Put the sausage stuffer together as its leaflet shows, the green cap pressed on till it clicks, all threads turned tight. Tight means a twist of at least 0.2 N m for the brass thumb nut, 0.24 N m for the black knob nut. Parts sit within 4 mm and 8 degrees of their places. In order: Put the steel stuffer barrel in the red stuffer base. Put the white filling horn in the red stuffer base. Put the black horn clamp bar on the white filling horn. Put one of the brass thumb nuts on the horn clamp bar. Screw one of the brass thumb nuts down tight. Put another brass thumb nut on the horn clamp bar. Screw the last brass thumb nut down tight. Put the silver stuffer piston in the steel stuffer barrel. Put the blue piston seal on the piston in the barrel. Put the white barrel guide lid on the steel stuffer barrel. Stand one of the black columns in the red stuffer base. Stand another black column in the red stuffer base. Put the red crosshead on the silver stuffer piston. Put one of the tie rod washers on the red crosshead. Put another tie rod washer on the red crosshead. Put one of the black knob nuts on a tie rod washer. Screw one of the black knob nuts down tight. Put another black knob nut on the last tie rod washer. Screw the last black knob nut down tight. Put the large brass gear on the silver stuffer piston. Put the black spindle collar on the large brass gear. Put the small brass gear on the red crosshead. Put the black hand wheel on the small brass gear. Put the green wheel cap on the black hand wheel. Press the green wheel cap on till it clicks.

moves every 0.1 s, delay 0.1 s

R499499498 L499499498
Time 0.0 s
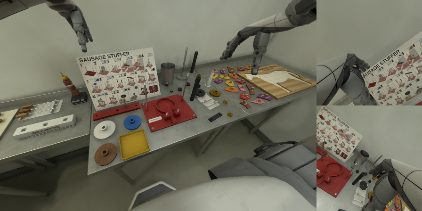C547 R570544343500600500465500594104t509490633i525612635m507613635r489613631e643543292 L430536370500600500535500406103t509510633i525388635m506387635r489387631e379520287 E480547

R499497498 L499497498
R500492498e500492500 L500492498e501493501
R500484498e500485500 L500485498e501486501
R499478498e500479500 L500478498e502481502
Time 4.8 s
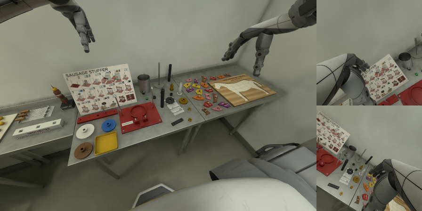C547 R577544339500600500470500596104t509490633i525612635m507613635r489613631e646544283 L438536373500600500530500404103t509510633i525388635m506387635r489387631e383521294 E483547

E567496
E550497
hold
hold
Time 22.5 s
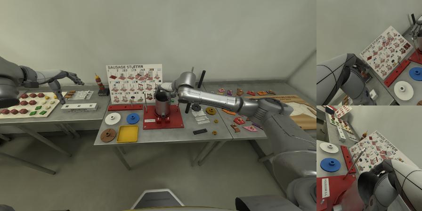C546 R508621382489599510429485569100t510495633i525611635m507611635r489608632e610582318 L399580351504598517480517404103t509510633i525388635m506387635r489387631e349525240 E497546

Rt498532501r501494501
Rt498532501
R502499500t498532501
R501497500499499501500t498532501
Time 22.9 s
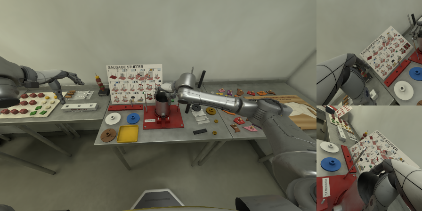C546 R508621382489599510429486569100t510495633i525612635m507611635r489608632e610582318 L399580351504598517480517404103t509510633i525388635m506387635r489387631e349526240 E497546

R500494499498498501500t498532501i497481504
R500494499t498532500
Rt498532500
R501496498500500501500t497532501
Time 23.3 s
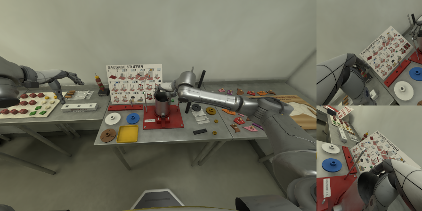C546 R507620382489599508428487568100t510495633i525612635m507611635r489608632e610580318 L399580351504598517480517404103t509510633i525388635m506387635r489387631e349525240 E497546

Rt497531501
Rt497531501r502494501
Rt497532501
Rt497532501
R500498499t497532501
R500498500t497532500
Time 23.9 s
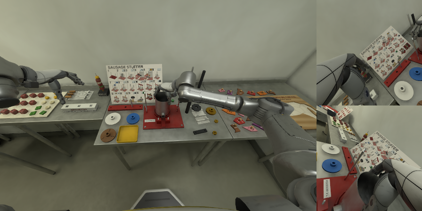C546 R507620382488599507428486568100t510495633i525612635m507611635r489608632e610581318 L399580351504598517480517404103t509510633i525388635m506387635r489387631e349525240 E497546

Rt497532500
Rt497532501
Rt497531501
Rt497531501i497481504
